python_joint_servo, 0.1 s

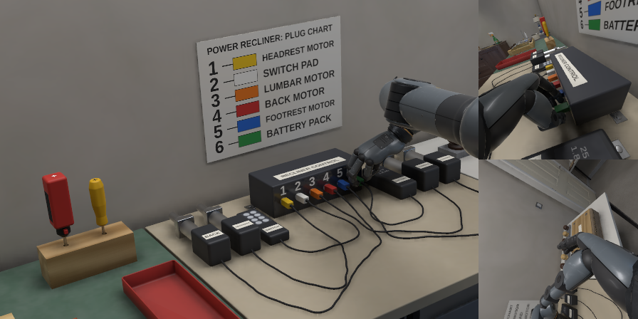R joints 44 59 -18 144 -147 72 -16, 486 -19 383, 55 83 7, 79 -49 -37, 96, tips 17 -13 122, 29 106 123, 6 107 125, -18 107 121. L joints 72 55 -83 42 -120 97 -33, 620 507 51, 19 32 -93, 73 -68 -8, 20, tips 15 -30 123, 25 -66 125, 6 -66 124, -14 -43 56. Torso joints 558. Camera -1032 381 754, 90 23 -36, 23 -97 -7
right.servo_j([0.759, 1.033, -0.310, 2.508, -2.570, 1.262, -0.281])
right.gripper.move(0.096)
right.move_thumb(0.017, -0.013, 0.122)
right.move_index(0.029, 0.106, 0.123)
right.move_middle(0.006, 0.107, 0.125)
right.move_ring(-0.018, 0.107, 0.121)
left.servo_j([1.265, 0.955, -1.453, 0.742, -2.097, 1.699, -0.580])
left.gripper.move(0.020)
left.move_thumb(0.015, -0.030, 0.123)
left.move_index(0.025, -0.066, 0.125)
left.move_middle(0.006, -0.066, 0.124)
left.move_ring(-0.014, -0.043, 0.056)
torso.move(0.558)

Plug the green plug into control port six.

right.servo_j([0.758, 1.034, -0.309, 2.508, -2.570, 1.262, -0.281])
left.servo_j([1.281, 1.008, -1.454, 0.836, -2.087, 1.736, -0.551])
left.gripper.move(0.022)
left.move_thumb(0.015, -0.029, 0.123)
left.move_index(0.025, -0.065, 0.125)
left.move_middle(0.006, -0.070, 0.124)
left.move_ring(-0.013, -0.042, 0.057)
